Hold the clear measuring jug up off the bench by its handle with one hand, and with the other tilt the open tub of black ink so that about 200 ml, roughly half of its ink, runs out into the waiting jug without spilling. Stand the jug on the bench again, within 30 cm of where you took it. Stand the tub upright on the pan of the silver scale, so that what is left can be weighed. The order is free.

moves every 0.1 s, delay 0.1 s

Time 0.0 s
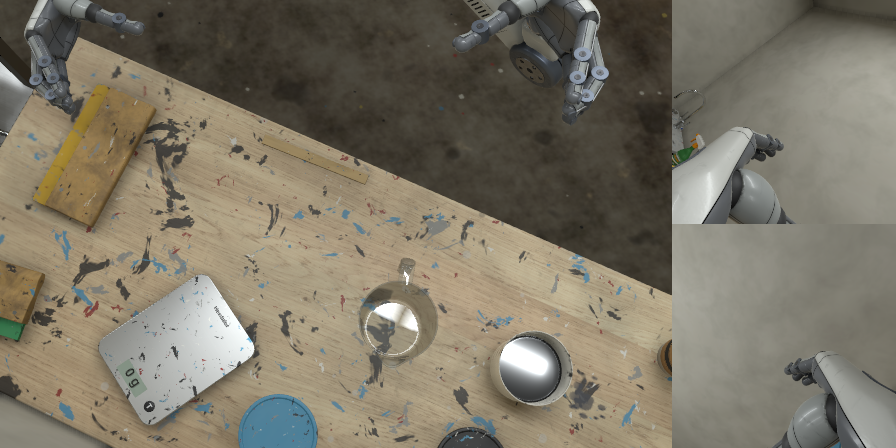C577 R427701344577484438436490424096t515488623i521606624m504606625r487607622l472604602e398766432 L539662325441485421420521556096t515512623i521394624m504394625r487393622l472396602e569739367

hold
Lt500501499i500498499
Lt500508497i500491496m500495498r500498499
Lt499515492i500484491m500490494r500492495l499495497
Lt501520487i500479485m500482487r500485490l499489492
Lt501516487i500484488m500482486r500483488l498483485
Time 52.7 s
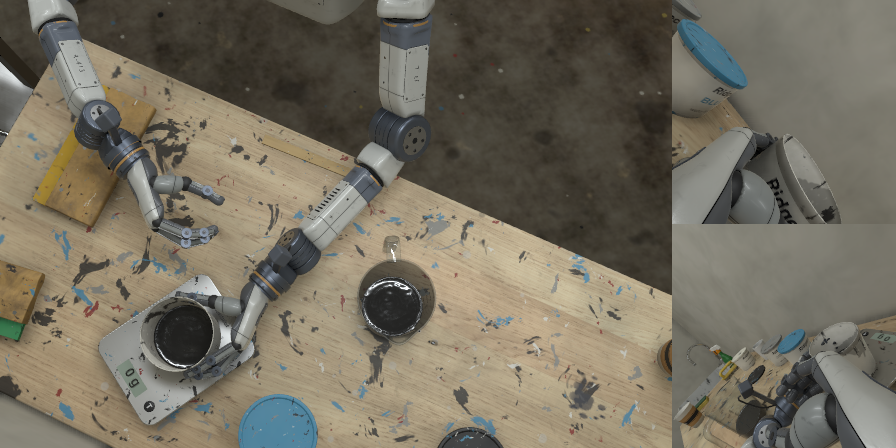C577 R449777316596524487486501401031t515523624i521570625m504570625r487571622l472572609e380766409 L438795271402498480480498598096t512516621i521394624m503396625r487396622l472395601e522795356

L500502500
hold
L500500500
hold
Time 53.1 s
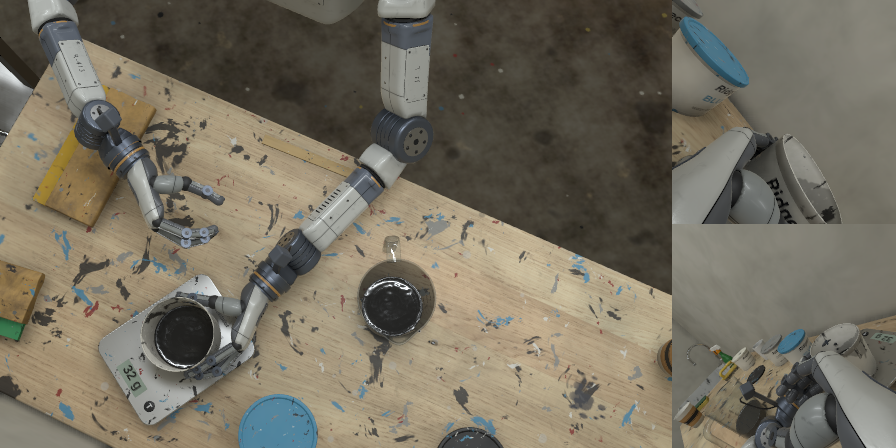C577 R449777316596524487486501401031t515523624i521570625m504570625r487571622l472572609e380766409 L438796271402498480480498598096t512516621i521394624m503396625r487396622l472395601e522794355

hold
hold
hold
hold
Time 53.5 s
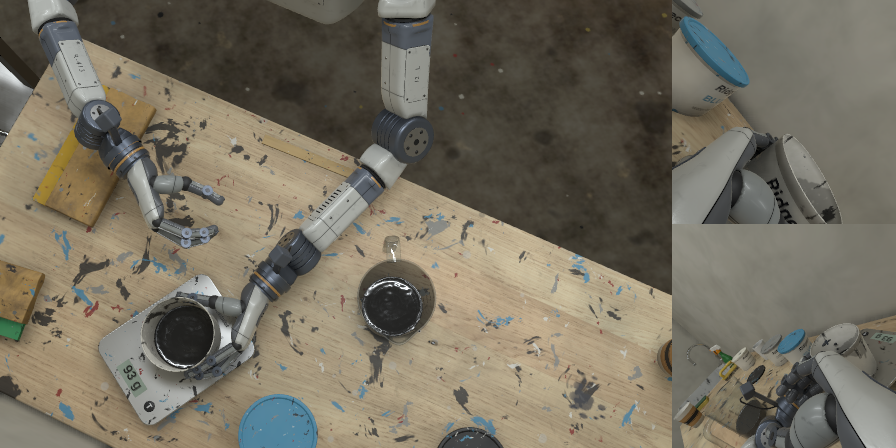C577 R449777316596524487486501401031t515523624i521570625m504570625r487571622l472572609e380766409 L438796271402498480480498598096t512516621i521394624m503396625r487396622l472395601e523794355

L500500499
L500500499501500500500
hold
hold
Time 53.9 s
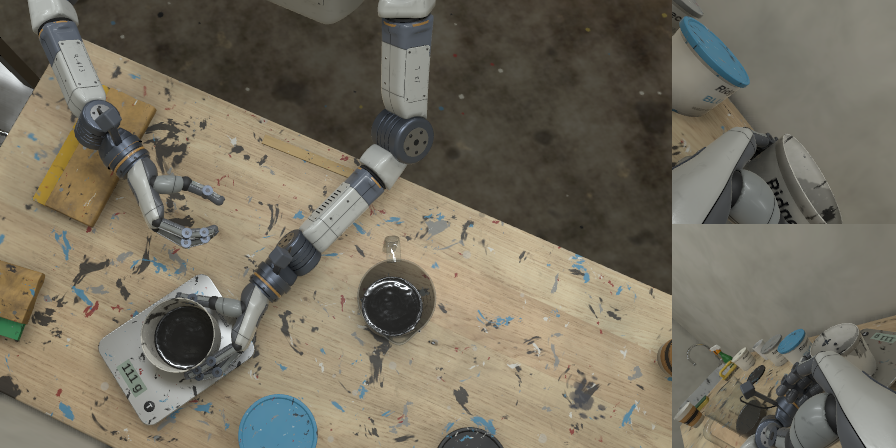C577 R449777316596524487486501401031t515523624i521570625m504570625r487571622l472572609e380766409 L438796270402498480480497598096t512516621i521394624m503396625r487396622l472395601e523794355

hold
hold
hold
hold
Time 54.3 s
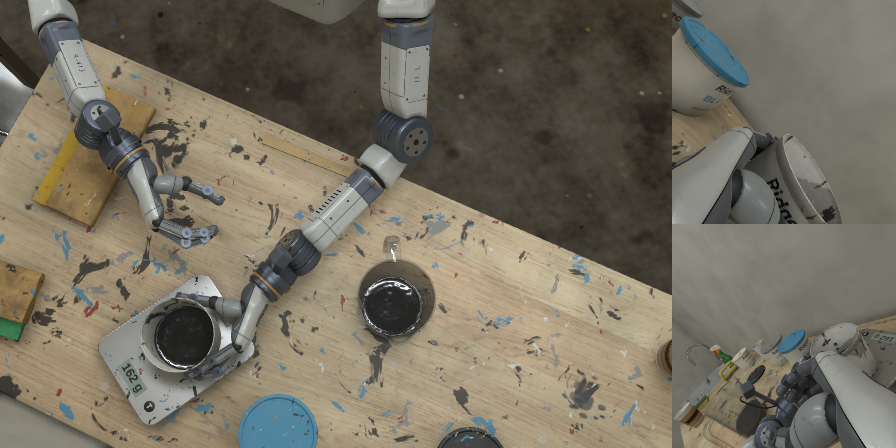C577 R449777316596524487486501401031t515523624i521570625m504570625r487571622l472572609e380766409 L438796270402498480480497598096t512516621i522394624m503396625r487396622l472395601e522794355

hold
L500501500t501473506i499516504m501509501r501504501
Lt500501500i500501500m500501500r500501500
Lt500502499i500498499m500498500r500498500l500498499
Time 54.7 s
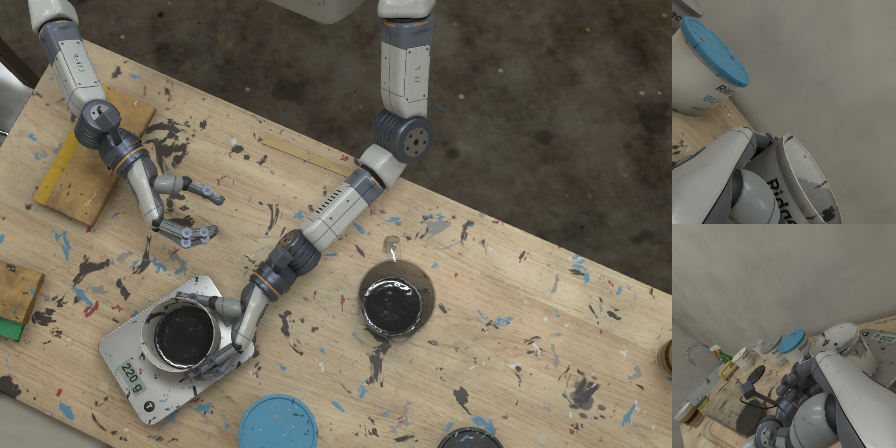C577 R449776316596524487486501401031t515523624i521570625m504570625r487571622l472572609e380766409 L438796270402498480480497598096t512517621i522393624m503396625r487396622l472395601e522794355

Lt500503498i500496498m500496499r500496498l500495497
Lt501504497i500490493m500489494r500491495l500490493
Lt507511492i499485489m501485490r500483489l499489491
Lt503511491i499488492m501487491
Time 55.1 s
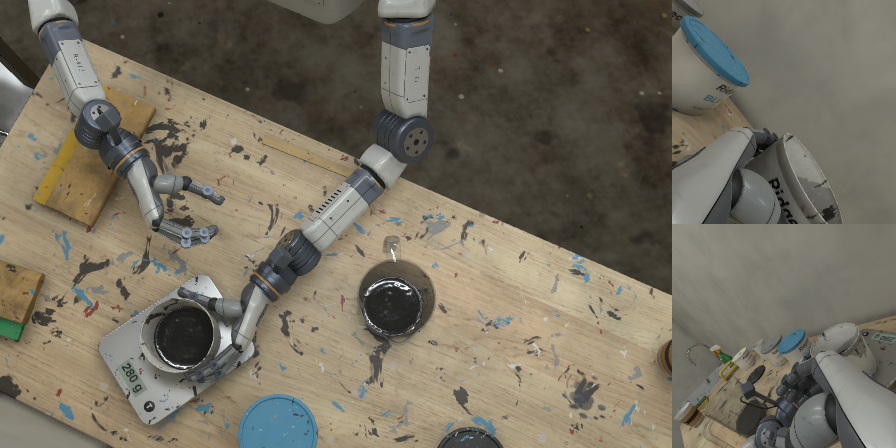C577 R449776316596524487486501401031t515523624i521570625m504570625r487571622l472572609e380766409 L438796270402498480480497598096t512524617i522386619m503387621r487388618l472387596e523794355

Lt502506494i500494496l500496496
Lt499500499m500497498
Lt499498502l499496496
L501499500l499497497
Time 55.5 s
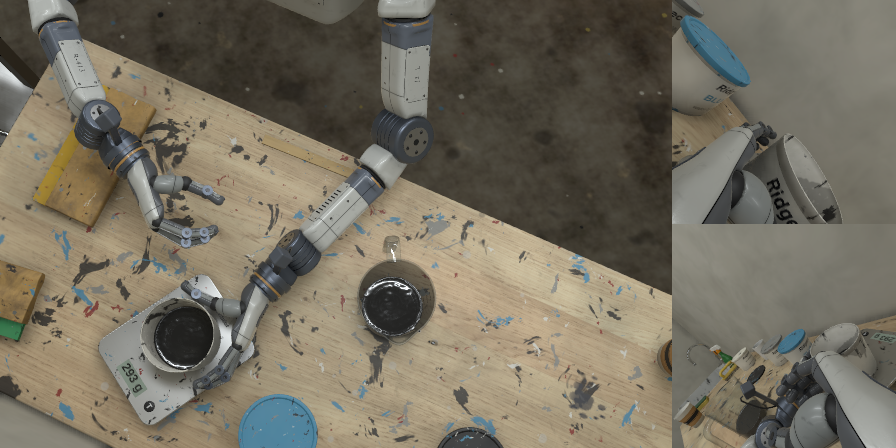C577 R449777316596524487486501401031t515523624i521570625m504570625r487571622l472572609e380766409 L438796270402498480480497598096t515532611i521377613m504377614r487376611l472383592e523794355

L503498501t500499501
L507497502
L511495503
L516492503
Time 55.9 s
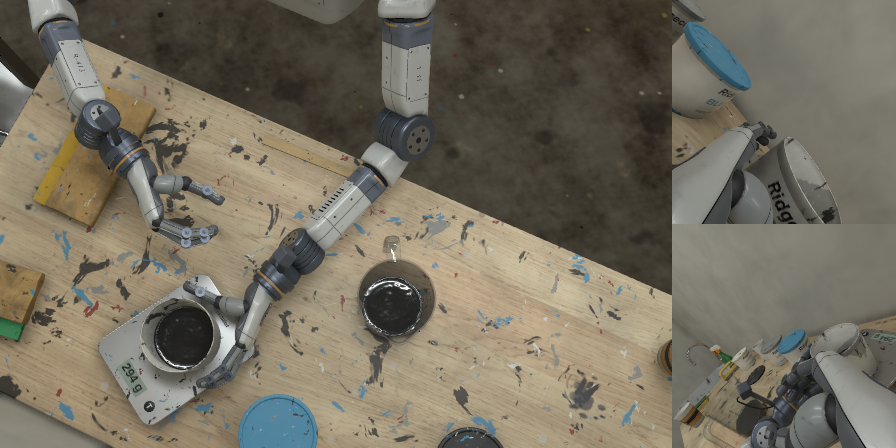C577 R449776316596524487486501401031t515523624i521570625m504570625r487571622l472572609e380766409 L440795271402498480481497598096t515530613i522377613m504377614r487376610l471381590e523795356

L519490504
L522489504
L523488504
L521486504
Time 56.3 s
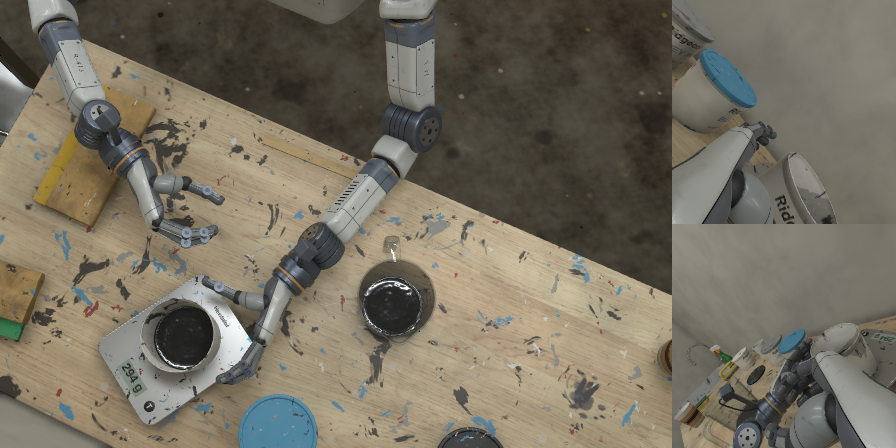C577 R449776316596524487486501401031t515523624i521570625m504570625r487571622l472572609e380766409 L449791273402498480480497598096t515530613i522377613m504377614r487376610l471381590e527800361

L520482504
L518477503
L515472502
L512470502
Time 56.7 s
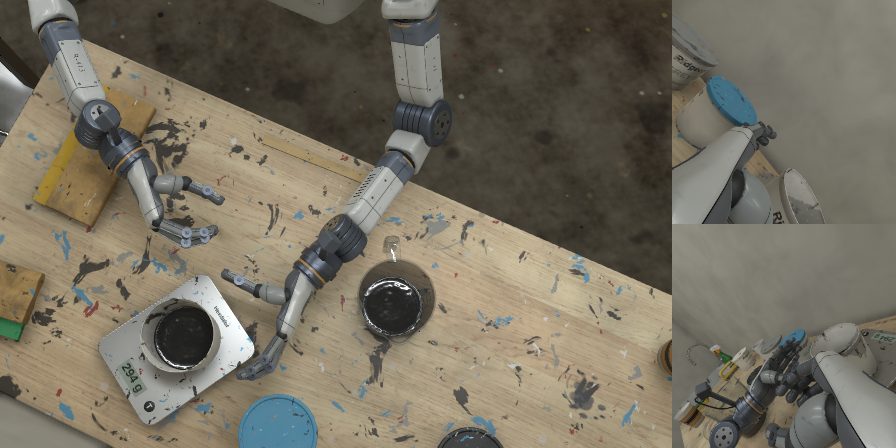C577 R449776316596524487486501401031t515523624i521570625m504570625r487571622l472572609e380766409 L457782274402498480480497598096t515530613i522377613m504377614r487376610l471381590e532801364

L509471502
L506476501
L504484501
L502491501
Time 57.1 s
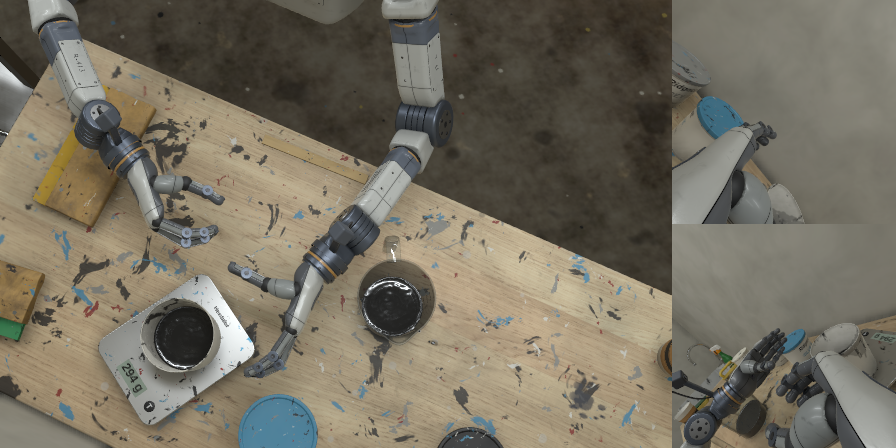C577 R449776316596524487486501401031t515523624i521570625m504570625r487571622l472572609e380766409 L461771275402498480481497598096t515530613i522377613m504377614r487376610l471381590e533800363

hold
hold
hold
hold
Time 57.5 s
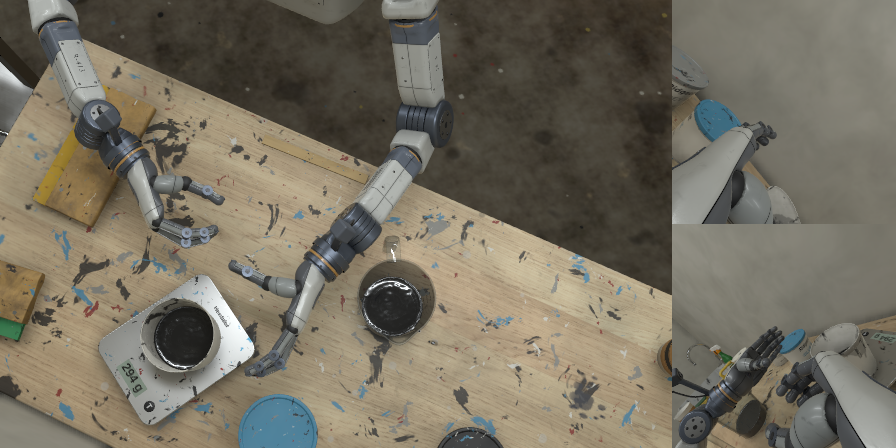C577 R449776316596524487486501401031t515523624i521570625m504570625r487571622l472572609e380766409 L461770275402498481481497598096t515530613i522377613m504377614r487376610l471381590e533800363

hold
hold
hold
hold
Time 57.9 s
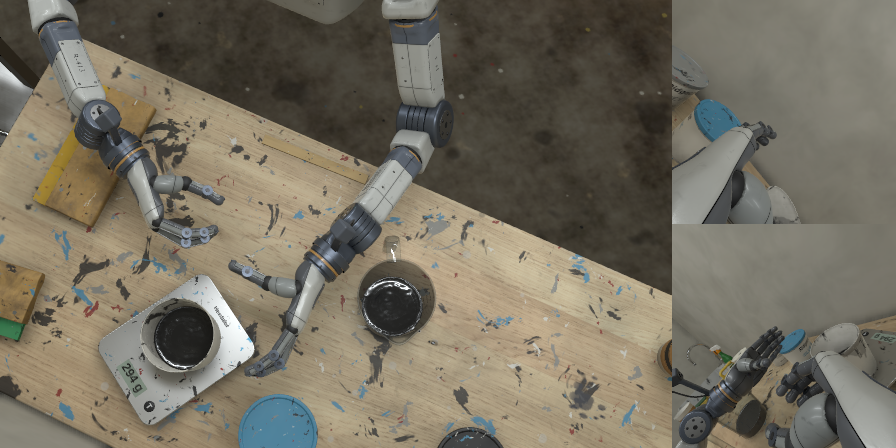C577 R449776316596524487486501401031t515523624i521570625m504570625r487571622l472572609e380766409 L461770275402498481481497598096t515530613i522377613m504377614r487376610l471381590e533800363

hold
hold
hold
hold
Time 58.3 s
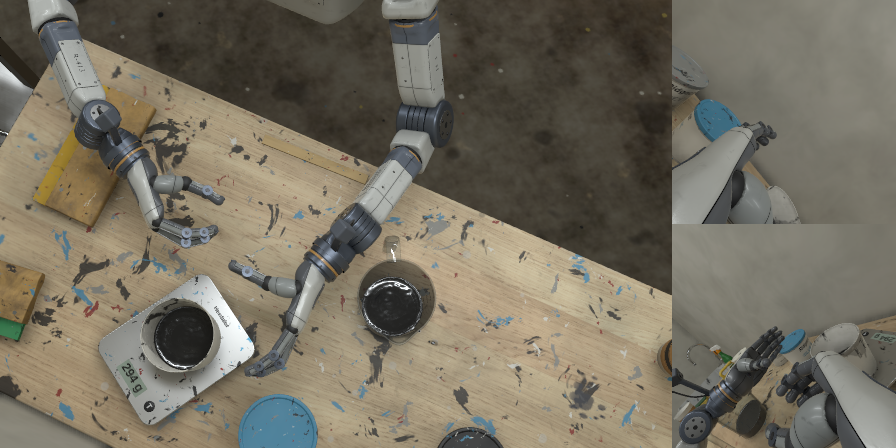C577 R449776316596524487486501401031t515523624i521570625m504570625r487571622l472572609e380766409 L461770275402498481481497598096t515530613i522377613m504377614r487376610l471381590e533800363

hold
hold
hold
hold
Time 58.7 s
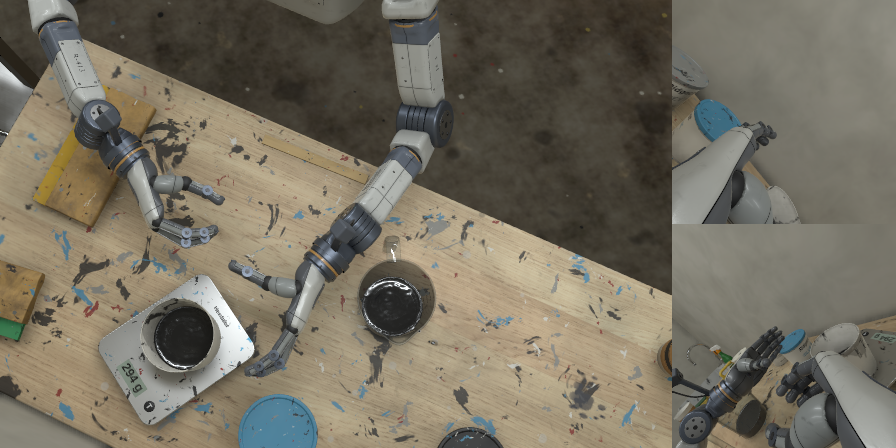C577 R449776316596524487486501401031t515523624i521570625m504570625r487571622l472572609e380766409 L461770275402498481481497598096t515530613i522377613m504377614r487376610l471381590e533800363

done
